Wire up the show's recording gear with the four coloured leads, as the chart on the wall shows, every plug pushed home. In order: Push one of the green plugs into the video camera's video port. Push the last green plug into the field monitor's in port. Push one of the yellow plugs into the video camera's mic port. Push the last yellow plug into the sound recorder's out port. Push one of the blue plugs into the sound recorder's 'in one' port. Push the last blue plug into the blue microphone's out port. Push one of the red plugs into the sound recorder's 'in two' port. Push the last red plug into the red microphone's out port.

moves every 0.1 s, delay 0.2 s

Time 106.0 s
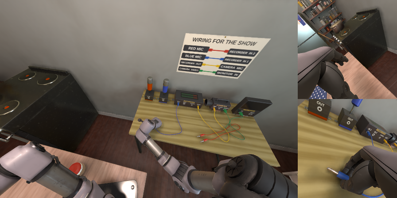C549 R511692345495600505566500575012t515533625i522560625m505560625r489540566l473538559e545657259 L389618268496600509592507461096t515512623i526395624m505394625r484394622l460398603e462630230 E454549

Rt501516494i499493497m500494497r500500498l500500498
Rt503527489i499490495m500490495r500500497
Rt504528488i499487495m500488495r500500497l500500497
Rm500488495r500500497
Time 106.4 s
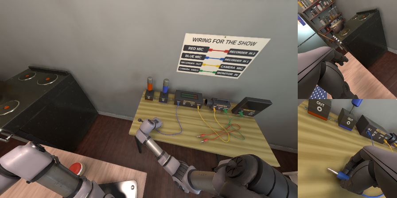C549 R511692344495600505566500575009t515534624i521559625m505559624r489540565l473538558e545657258 L389618268496600509592507461096t515512623i526395624m505394625r484394622l460398603e462630230 E454549

R500499498t504526490r500500497l500500498
R500495499500500501500i499486495r500500497l500500498
R501485501499502503500t503522491i499487495m500490495r500500497l500500498
R503475504498505505500t502517494i499489496m500491496r500501497l500501498
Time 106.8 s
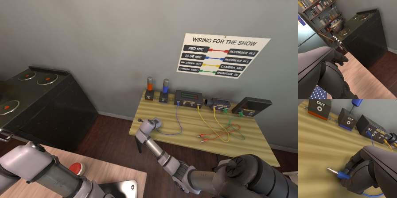C549 R511692344495600505566500575008t515536624i522559625m505559625r489540561l473538556e545657258 L389618268496600509592507461096t515512623i526395624m505394625r484394622l460398603e462630230 E454549

R504468507497508508500t503518493l500501498
R507469510497510510500t503517494r500501498l500501498
R509476515496511512500t503519493r500501498l500501498
R512486518495512513500t502517493r500501499
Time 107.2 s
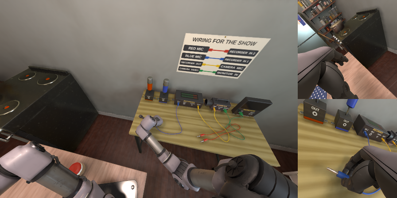C549 R512682346486599503572508569008t515536624i522559625m505559625r488541557l473538553e546656265 L389618267496600509592507461096t515512623i526395624m505394625r484394622l460398603e462630230 E454549

R513492520495513513500m500492496r500501499l500501499
R514497520496513513500t502517494l500501499
R513499521496513513500i499490496r500501500
R514499521495512513500t503520493i499488496m500491496
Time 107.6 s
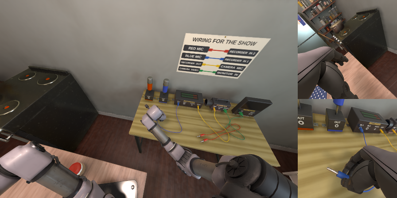C549 R516676353469595500579526555008t515535624i522559625m505559625r488542556l472540551e556654278 L389618268496600509592507461096t515512623i526395624m505394625r484394622l460398603e462630230 E454549

R514499521495512514500t503523490i499487495m500490495
R514499521496513514500t504526489i499486495m500488495
R514500520496513513500
R513499520495512513500i499486494m500488494
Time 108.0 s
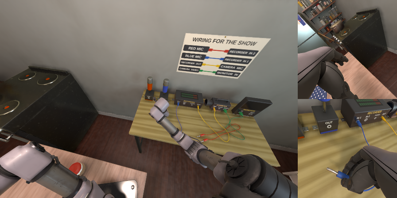C549 R521675362451587502581544538008t515536624i522559625m505559624r488543556l472540550e572649290 L389618268496600509592507461096t515512623i526395624m505394625r484394622l460398603e462630230 E454549

R513499520495512513500
R514499520496513514500
R513500520496513514500
R513501519495512514500
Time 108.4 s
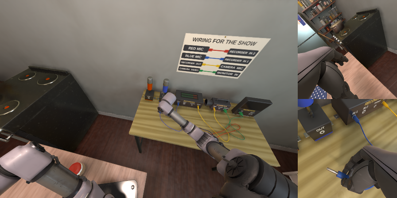C549 R525675369439579506578559522008t515536624i521559625m505558625r488543556l472540550e583642297 L389618268496600509592507461096t515512623i526395624m505394625r484394622l460398603e462630230 E454549

R512501520496512513500
R512504518496512513500
R510511516496512513500
R508517514496511512500
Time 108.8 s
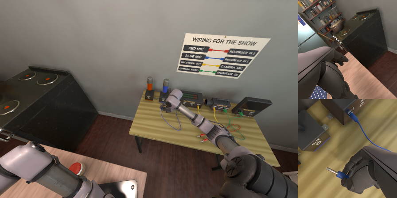C549 R530675379425565515566575503008t515536624i521559625m505558624r488543556l472540550e597631303 L389618268496600509592507461096t515512623i526395624m505394625r484394622l460398603e462630230 E454549

R504517510497509509500
R502513505498506505500
R501508502t504522491i499488495m500490495
R500503501500501501500t503517494i499490497m500493497
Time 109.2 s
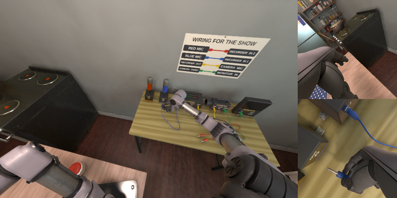C549 R532680385419554523553584490008t515536624i521559625m505558624r488543556l472540550e599630303 L389618268496600509592507461096t515512623i526395624m505394625r484394622l460398603e462630230 E454549

hold
hold
R501502505499501500500
R502504510497502500500
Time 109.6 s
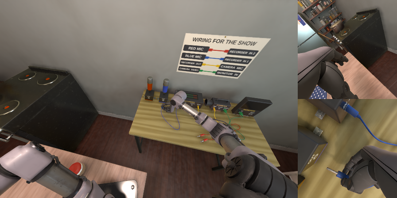C549 R532682385418553524551585489008t515535624i522559625m505559625r488543556l472540550e598630303 L389618268496600509592507461096t515512623i526395624m505394625r484394622l460398603e462630230 E454549

R503506517496503501500
R503506519496503501500
R503505517496502500500
R502502514498501500500
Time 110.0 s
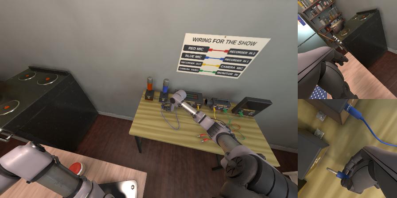C549 R533683389419553524551585485008t515535624i521559625m505558625r488543556l472540550e594631305 L389618268496600509592507461096t515512623i526395624m505394625r484394622l460398603e462630230 E454549

R502500510
R502500507
R501500506
R501499507
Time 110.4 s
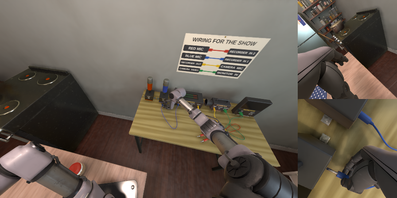C549 R534684395419553524550585481008t515535624i522559625m505558625r488543556l472540550e587630310 L389618268496600509592507461096t515512623i526395624m505394625r484394622l460398603e462630230 E454549

R501498508
R502499508
R501498507t503520492i499488495m500491496
R501497507t503523491i499486494m500490495
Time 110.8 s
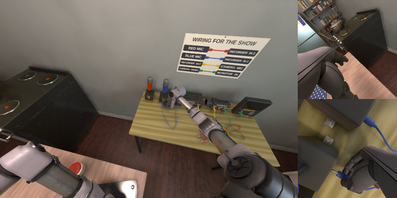C549 R535684398419553524550585481008t515535624i522559625m505559625r488543556l472540550e584630311 L389618267496600509592507461096t515512623i526395624m505394625r484394622l460398603e462630230 E454549

R501497507501501500500t504525490i499485494m500488494
hold
hold
hold
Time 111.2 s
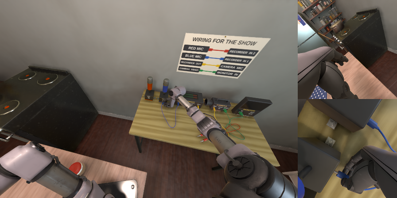C549 R535684399419553524550585481008t515536624i522559625m505559625r488543556l472540550e583629312 L389618268496600509592507461096t515512623i526395624m505394625r484394622l460398603e462630230 E454549

R501498504t506536481i498478490m500482491l500500501
R501497505t507543473i498474487m500478487
R501497507t508545472i498472486m500477487
R501496510m500477486
R502495513m500476486l500500499
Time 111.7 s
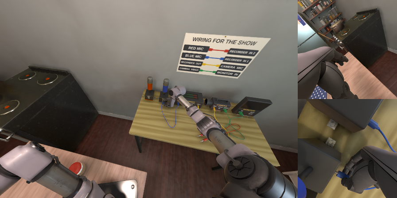C549 R535684400419553524550584480007t514537623i522559625m505559625r488543556l472540551e582629313 L389618267496600509592507461096t515512623i526395624m505394625r484394622l460398603e462630230 E454549

R503493515
R504492517t509545470i498474487m500476486
R503492517
R503494514
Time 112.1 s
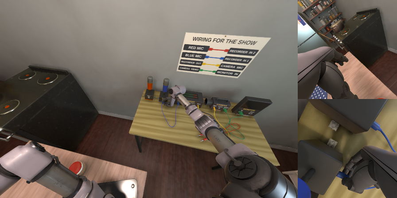C549 R536684402419553523550584480006t514538623i522559625m505559625r488543556l472540550e579627315 L389618267496600509592507461096t515512623i526395624m505394625r484394622l460398603e462630230 E454549

R503494513
hold
hold
R502495509502500500500
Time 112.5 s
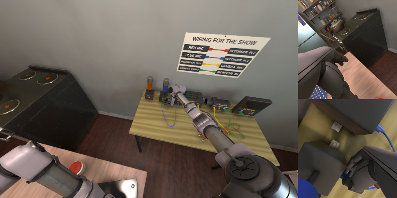C549 R536684403419553523550584479006t513538623i522559625m505559625r488543556l472540550e577626316 L389618267496600509592507461096t515512623i526395624m505394625r484394622l460398603e462630230 E454549

R501497505
R500499501501500500500
R499500499
R499500499500500500500
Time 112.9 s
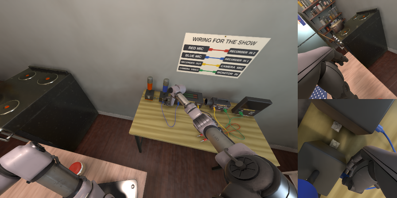C549 R536684403419553523549584479006t514538623i522559625m505559625r488543556l472540550e578627315 L389618268496600509592507461096t515512623i526395624m505394625r484394622l460398603e462630230 E454549

R500500499
hold
hold
R500500499t504525489i499486495m500487494
Rt499500500i500499500m500499500
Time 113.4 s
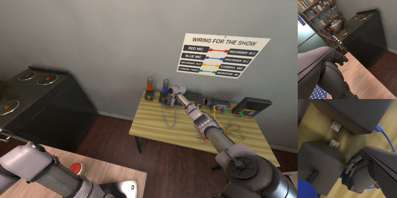C549 R536684402419553523549584479006t514538623i522560625m505559625r488543556l472540550e578628315 L389618268496600509592507461096t515512623i526395624m505394625r484394622l460398603e462630230 E454549

R501499499t500499500i500501500m500501500
R502499499
R504497498t500500499i500500499m500500499
R507495497i500501500m500501500
R511489493501498499500t500496500i500504500m500505500
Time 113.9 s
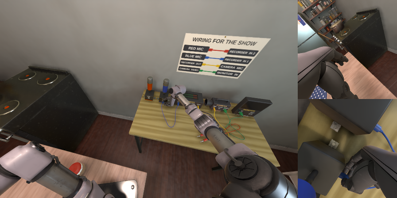C549 R536684402419553523549584479011t514535624i522562626m505560625r488543556l472540550e580627315 L389618268496600509592507461096t515512623i526395624m505394625r484394622l460398603e462630230 E454549

R512483488503495498500t500491501i501508500m500508500r500498504l500499504
R510480485505490497500i500505500m500506500r500499505l501498506
R506481484506487495500t501495501i500502500m500502500r500499505l501498506
R502487485507484494500r500499505l500499504
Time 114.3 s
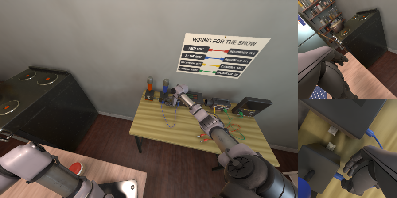C549 R540679398419554521552584484022t514530624i522567625m505566625r488542558l472539553e592625312 L389618268496600509592507461096t515512623i526395624m505394625r484394622l460398603e462630230 E454549

R500495487507483494500r500499505l500500503
R500500489507483494500r500499504l500500502
R499501490508484494500
R499501489508484494500
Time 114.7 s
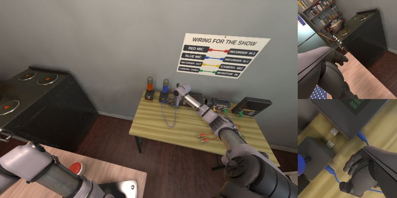C549 R541675392420560509560580505026t515527624i522568626m505567625r489541565l473538558e598624310 L389618267496600509592507461096t515512623i526395624m505394625r484394622l460398603e462630230 E454549

R499501489508484494500
R499500490508483493500
R499500490508483493500
R499501489508483494500
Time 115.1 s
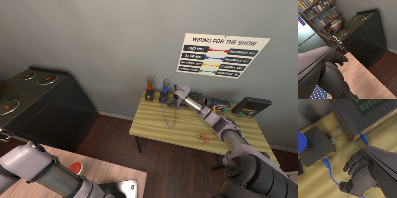C549 R541675387425566498563572528026t515527624i522568626m505567625r489540566l473538559e602624307 L389618268496600509592507461096t515512623i526395624m505394625r484394622l460398603e462630230 E454549

R499501489508484494500
R498501490508484494500
R498501489508484494500
R498501489508484494500
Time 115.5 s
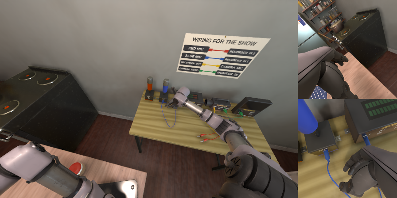C549 R541676383432573490561563548026t515527624i522568626m505567625r489540566l473538559e604624305 L389618268496600509592507461096t515512623i526395624m505394625r484394622l460398603e462630230 E454549

R499501489508484493500
R498501489508483493500
R498501489508484494500
R498501488508484494500
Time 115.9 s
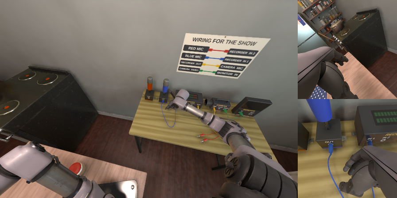C549 R541676378444581484551549571026t515527624i522568626m505567625r489540566l473538559e608625302 L389618268496600509592507461096t515512623i526395624m505394625r484394622l460398603e462630230 E454549

R498501488508484494500
R498501488508483493500
R498501489508483493500
R498501489507484494500
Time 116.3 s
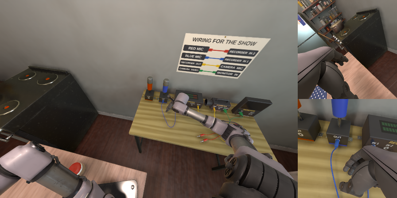C549 R541677373456588482536536586026t515527624i522568626m505567625r489540566l473538559e611625298 L389618268496600509592507461096t515512623i526395624m505394625r484394622l460398603e462630230 E454549

R498501488507484494500
R498501488508484494500
R498502487508483494500
R498502487508483494500
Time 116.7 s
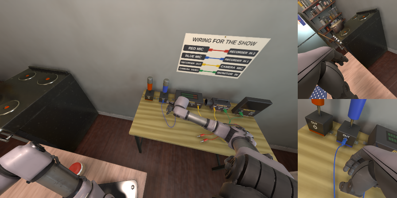C549 R540677368469594483518523596026t515527624i522568626m505567625r489540566l473538559e613626295 L389618268496600509592507461096t515512623i526395624m505394625r484394622l460398603e462630230 E454549

R499501488508483493500
R498501488508484494500
R498501488508484494500
R498502488508484494500
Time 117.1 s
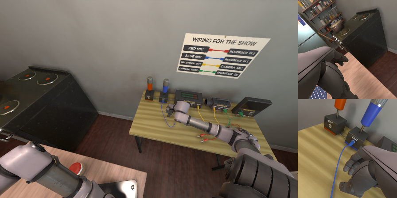C549 R540678363481598489496511599026t515527624i522568626m505567625r489540566l473538559e616627291 L389618268496600509592507461096t515512623i526395624m505394625r484394622l460398603e462630230 E454549

R499502489507486494500
R499501491505489496500
R500501494503493497500
hold
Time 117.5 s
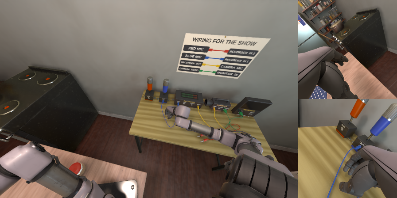C549 R540679358491600496475501597026t515527624i522568626m505567625r489540566l473538559e618627287 L389618268496600509592507461096t515512623i526395624m505394625r484394622l460398603e462630230 E454549

R499500499500499500500
hold
hold
B499500500
